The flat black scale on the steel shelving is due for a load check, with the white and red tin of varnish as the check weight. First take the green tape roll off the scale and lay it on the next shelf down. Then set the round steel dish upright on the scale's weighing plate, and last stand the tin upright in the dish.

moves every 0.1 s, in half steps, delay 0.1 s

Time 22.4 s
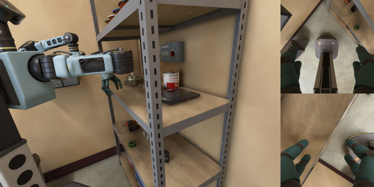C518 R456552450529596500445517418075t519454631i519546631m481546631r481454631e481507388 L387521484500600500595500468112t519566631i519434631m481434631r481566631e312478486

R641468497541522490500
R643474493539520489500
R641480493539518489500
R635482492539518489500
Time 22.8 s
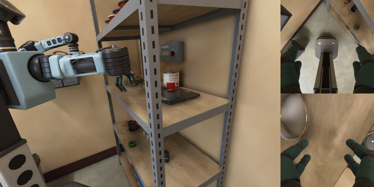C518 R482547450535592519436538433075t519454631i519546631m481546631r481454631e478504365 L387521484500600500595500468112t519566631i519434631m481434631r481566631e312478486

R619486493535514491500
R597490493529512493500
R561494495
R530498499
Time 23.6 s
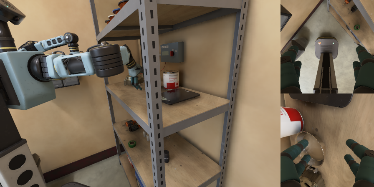C518 R501545449540586532433551446075t519454631i519546631m481546631r481454631e474503356 L387521484500600500595500468112t519566631i519434631m481434631r481566631e312478486

R494500518500498500500t500503500i500497500m500496500r500503500
R493500535500496500500t500511500i500488500m500488500r500511500
R491502555500494500500t500512500m500488500r500511500
R492504564502494500500t500511500i500489500m500488500r500511500
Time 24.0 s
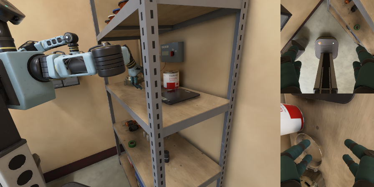C518 R500545453540586532434551446062t519461631i519540631m481540631r481460631e475503358 L387521484500600500595500468112t519566631i519434631m481434631r481566631e312478486

R490506561502494498500t500512500i500488500m500488500r500512500
R491510553t500512500i500488500m500488500r500512500
R494516540502496498500t500502500i500495500m500495500r500505500
R497522528t500505498i500492498m500492498r500508498
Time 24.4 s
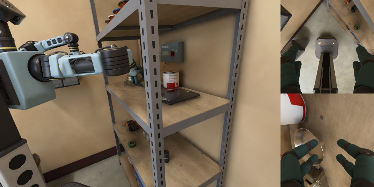C518 R499547463539586534436552444035t519475631i519526631m481526631r481474632e479505368 L387521484500600500595500468112t519566631i519434631m481434631r481566631e312478486

R501530516t500504500i500495500m500495500r500505500
R501536508t500506499i500493498m500494499r500507498
R502536504500500500500t500509498i500487496m500488497r500513496
R502532502t500502500i500497500m500497500r500503500
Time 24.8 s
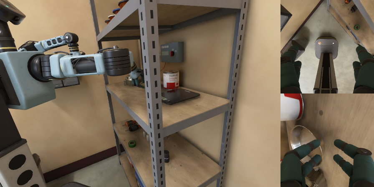C518 R500552465539585535436552444024t519480630i519520630m481520630r481480630e479505370 L387521484500600500595500468112t519566631i519434631m481434631r481566631e312478486

R500528502t500498501i500503501m500503501r500497501
R500522502i500506502r500494502
R498514502
Ri500502501r500495502
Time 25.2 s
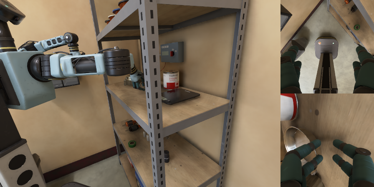C518 R500556466539585535436552443023t519480631i519520630m481520631r481482630e480506370 L387521484500600500595500468112t519566631i519434631m481434631r481566631e312478486

Rr500495502
R498500498
Rr500496501
Rr500496501
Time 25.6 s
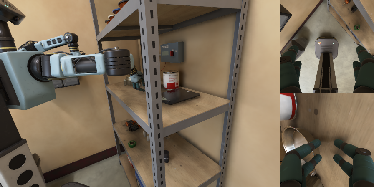C518 R500557466539585535436552443025t519480631i519521631m481521631r481479631e480506370 L387521484500600500595500468112t519566631i519434631m481434631r481566631e312478486

hold
hold
Rr500498500
R498494500
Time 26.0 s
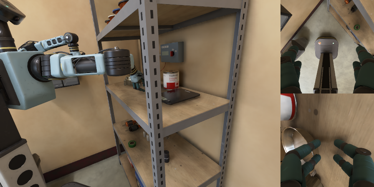C518 R500557466539585535436552443025t519480631i519521631m481521631r481477632e480506370 L387521484500600500595500468112t519566631i519434631m481434631r481566631e312478486

R496470500r500499500
R492442499
R491426505500498500500
R491428515r500501500
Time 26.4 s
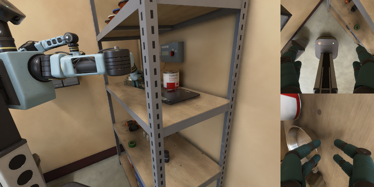C518 R500551466539585535436552443025t519480631i519521631m481521631r481477632e480505370 L387521484500600500595500468112t519566631i519434631m481434631r481566631e312478486

R495450532r500502499
R500474546498496500500
R504506547
R506528541e506506541
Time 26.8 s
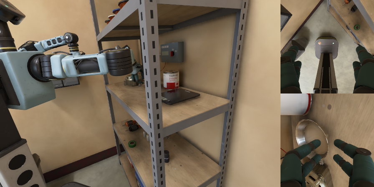C518 R499545471538586535437551442025t519480631i519521631m481521631r481479631e480506375 L387521484500600500595500468112t519566631i519434631m481434631r481566631e312478486

R506546527e504506524
R505556516e503504516
R503554506
R504544504
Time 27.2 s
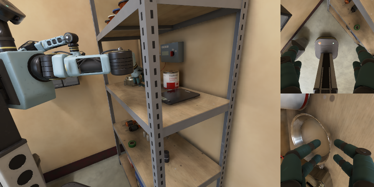C518 R501552476538586534437551441025t519479631i519521631m481521631r481479631e481507380 L387521484500600500595500468112t519566631i519434631m481434631r481566631e312478486

R500530500
R498514500
hold
hold
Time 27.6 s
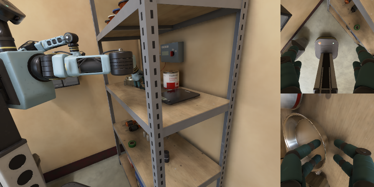C518 R501557477538586535437551441025t519479631i519521631m481521631r481479631e481507381 L387521484500600500595500468112t519566631i519434631m481434631r481566631e311478486

hold
Rt500505500i500495500m500496500r500504500
hold
Rt500505500i500495500m500496500r500504500
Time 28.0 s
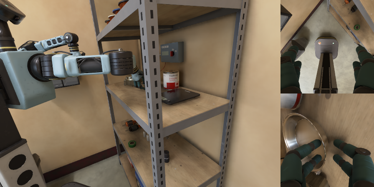C518 R501557476538586535437551442021t519482631i519519631m481519631r481481631e481507381 L387521484500600500595500468112t519566631i519434631m481434631r481566631e311478486

Rt500505500i500495500m500496500r500504500
Rt500505500i500495500m500496500r500504500
Rt500505500i500495500m500496500r500504500
Rt500499500i500495500m500496500r500504500
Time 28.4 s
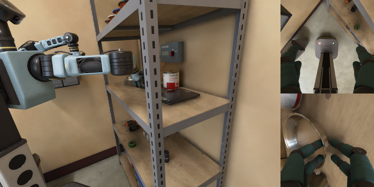C518 R501557477538586535437551442010t519487631i519513631m481515631r481485631e481507381 L387521484500600500595500468112t519566631i519434631m481434631r481566631e311478486

Rt500499500i500495500m500496501r500504501
Ri500495500m500496501r500499501
Ri500495500m500495500r500499500
Ri500496500m500494500
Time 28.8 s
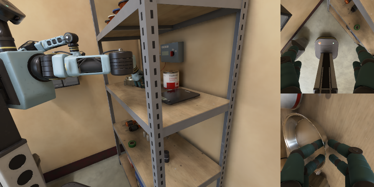C518 R501557477538586535437551442005t519487631i519508631m481510632r481486632e481507381 L387521484500600500595500468112t519566631i519434631m481434631r481566631e311478486

Rt500506498i500493497m500492497r500510497
Rt500520490i500474482m500473483r500531483
Rt500531480i500461464m500461465r500544465
R496488498t500533476i500458455m500459458r500546457
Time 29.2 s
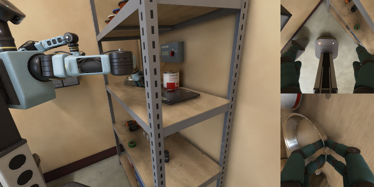C518 R501557477538586535437551442000t519490630i519503630m481503629r481490631e481507381 L387521484500600500595500468112t519566631i519434631m481434631r481566631e311478486

R496464496m500460459
R495442488i500459457
R494424473
R492422451502500500500
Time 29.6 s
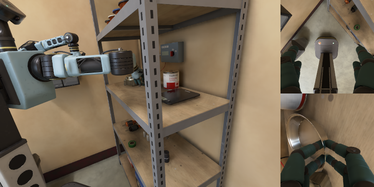C518 R501551475537586534437551441000t518490630i519502629m481502629r481490630e481506379 L387521484500600500595500468112t519566631i519434631m481434631r481566631e311478486

R491436427500502500500
R491456405500502502500
R494482387498502502500
R505498376498504502500
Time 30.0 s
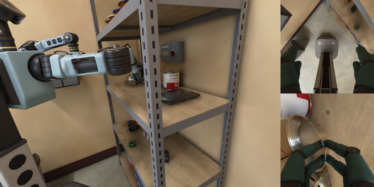C518 R500543464537586534436550442000t518490630i519502629m481502629r481490630e480505371 L387521484500600500595500468112t519566631i519434631m481434631r481566631e311478486

R522506369e452490383
R542506369498506500500e446496389
R561502375500508500500
R579500383500508498500
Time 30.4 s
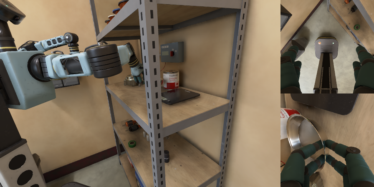C518 R505544444537587532435549442000t518490630i519502629m481502629r481490630e473503353 L387521484500600500595500468112t519566631i519434631m481434631r481566631e311478486

R588496389502508498500
R596494396502508496500
R599490403502508496500e473502467
R594490414502508496500i500460458m500461460e482508478
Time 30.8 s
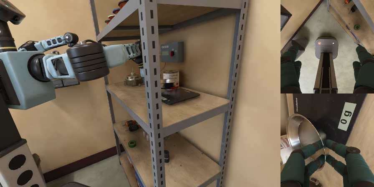C518 R519544427538587532432550446000t518490630i519502629m481502629r481490630e465502341 L387521484500600500595500468112t519566631i519434631m481434631r481566631e311478486

R581490427502508496500
R561490447
R535492469
R513492485500502496500
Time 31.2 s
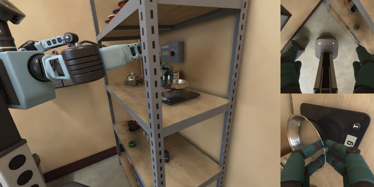C518 R533544416540586531431551448000t518490630i519502629m481502629r481490630e463503339 L387521484500600500595500468112t519566631i519434631m481434631r481566631e311478486

hold
hold
hold
R496518498503500494500
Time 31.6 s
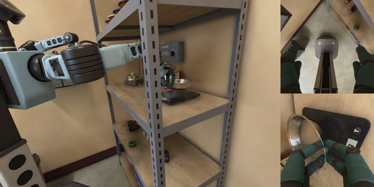C518 R534543415541586531431551449000t518490630i519502629m481502629r481490630e463503339 L387521484500600500595500468112t519566631i519434631m481434631r481566631e311478486

R496538498505500492500
R496546498
R496538500505500494500
R496530500505500494500i500460459r500545456
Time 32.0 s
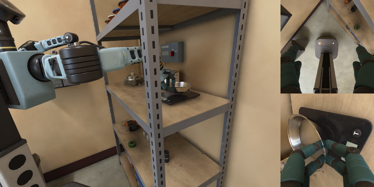C518 R534549415543584532432554450000t518490630i519502629m481502629r481490630e462503338 L387521484500600500595500468112t519566631i519434631m481434631r481566631e311478486

R496522500
R496514498
R496506498
hold
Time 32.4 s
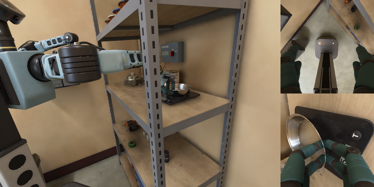C518 R534553415545583533433556450000t518490630i519502629m481502629r481490630e461503337 L387521484500600500595500468112t519566631i519434631m481434631r481566631e311478486

hold
hold
hold
Rt500518490i500476483m500476484r500528482
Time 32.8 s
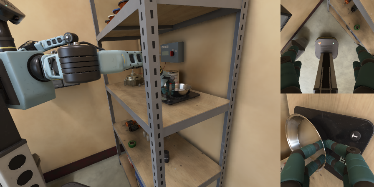C518 R534553415545583533433556451000t518490630i519502629m481502629r481490630e461503337 L387521484500600500595500468112t519566631i519434631m481434631r481566631e311478486

Rt500499500i500499500m500501500r500501500
Rt500498500i500502500m500502500r500498500
Rt500496500i500504500m500504500r500496500
Rt500490500i500515500m500514500r500490499
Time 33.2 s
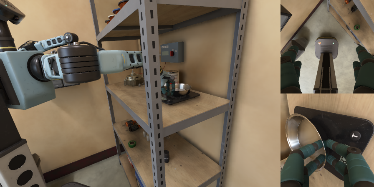C518 R534553415545583533433556451002t518487630i519505630m481505629r481487631e461503337 L387521484500600500595500468112t519566631i519434631m481434631r481566631e311478486

Rt500488500i500519500m500518501r500488499
Rt500494501i500514501m500514502r500493500
hold
R496488498i500502501m500502501
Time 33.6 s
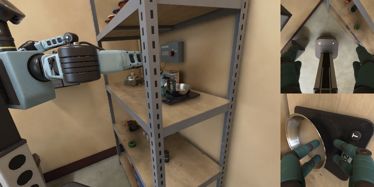C518 R534553415545583533433556451027t518478631i519521630m481521631r481478631e461503337 L387521484500600500595500468112t519566631i519434631m481434631r481566631e311478486

R496468498
R494448495
R492430495e500504500
R492434495
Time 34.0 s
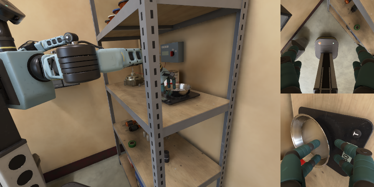C518 R534548415545583533433556450028t518478631i519522631m481522631r481478631e461502337 L387521484500600500595500468112t519566631i519434631m481434631r481566631e311478486

R494454497
hold
hold
hold
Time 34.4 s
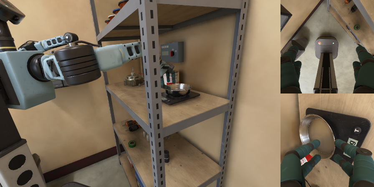C518 R533541415545583533433556450028t518478631i519522631m481522631r481478631e461503336 L387521484500600500595500468112t519566631i519434631m481434631r481566631e311478486

hold
R496492504497492494500t500494500i500506500m500506500r500494500
R497484510493482487500t500482500i500518500m500518500r500482500
R497478516492472479500t500471500i500529500m500529500r500471500
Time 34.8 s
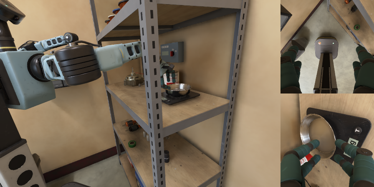C518 R533540415546582534437557447040t518471631i519528631m481527631r481472631e461503337 L387521484500600500595500468112t519566631i519434631m481434631r481566631e311478486

R498474520490466475500t500465500i500536500m500536500r500464500
R498474524489462471500t500473499i500529499m500530499r500471499
R496474526487460469500i500518499r500482499
R495476528487460469500m500508499
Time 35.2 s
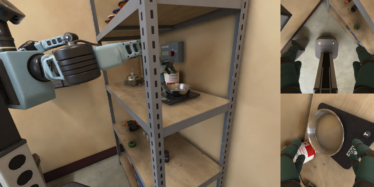C518 R533537419550578538454561435108t518437631i519561632m481561632r481439631e461503336 L387521484500600500595500468112t519566631i519434631m481434631r481566631e311478486

R495476528487462469500
R495478530485462469500
R495480530485464467500
R495484532485464467500e504506502
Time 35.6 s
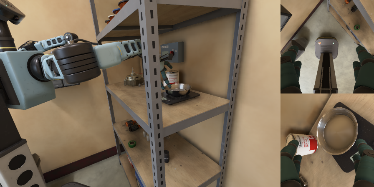C518 R533533423554572543480560423112t518434631i519566631m481566631r481434631e461502336 L387521484500600500595500468112t519566631i519434631m481434631r481566631e311478486

R495484532485464467500
R495486536485464465500
R495488536485466465500
R495492538485466465500
